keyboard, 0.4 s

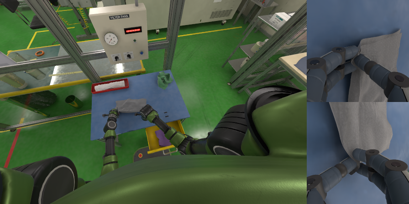R -82 874 380, -16 72 68, 2 -68 73, 0, tips 0 -9 145, 12 1 146, -12 3 146. L -324 874 358, -13 85 51, 1 -52 86, 0, tips 0 4 145, 12 -7 147, -12 -7 147. Base. Camera 1709, 0 88 47, 100 0 0

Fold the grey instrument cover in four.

R> d1 f5 s14 i1 L> d1 f6 s14
